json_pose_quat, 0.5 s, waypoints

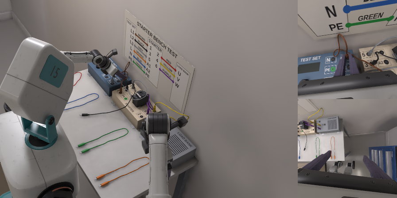R 385 -216 404, 22 17 -96, -13 -97 -20, 128. L 672 548 95, 66 4 -75, 7 -100 0, 13. Base. Camera -58 -731 1309, 43 59 -68, 85 -51 10
{"right": {"position": [0.385, -0.216, 0.404], "rotation": [0.091, -0.987, 0.074, -0.105], "gripper": 0.128}, "left": {"position": [0.672, 0.548, 0.095], "rotation": [0.010, -0.934, -0.031, -0.355], "gripper": 0.013}, "base": [0.000, 0.000, 0.000]}

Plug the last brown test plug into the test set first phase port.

{"right": {"rotation": [0.091, -0.988, 0.074, -0.104]}, "left": {"rotation": [0.010, -0.934, -0.031, -0.357], "gripper": 0.028}}
